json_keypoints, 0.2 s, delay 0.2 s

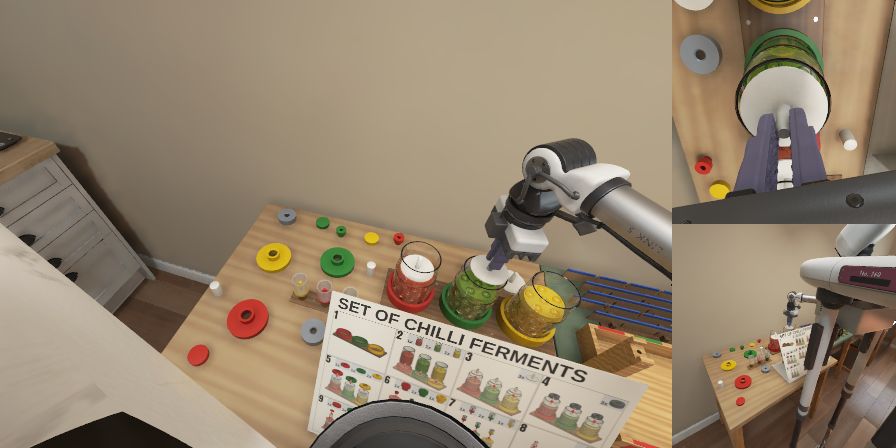R 693 -51 207, 1 0 -100, -92 -40 -1, 11. Base. Camera 239 41 670, 59 35 -72, 51 -86 0
{"arm": {"points": [692.4, -51.0, 326.7, 707.4, -45.2, 206.8, 679.2, -57.5, 206.6]}, "base": [0.0, 0.0, 0.000]}

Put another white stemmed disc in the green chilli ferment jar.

{"arm": {"points": [692.5, -48.9, 279.2, 702.6, -45.1, 159.2, 684.2, -53.1, 159.1]}, "base": [-0.2, -0.1, 0.000]}
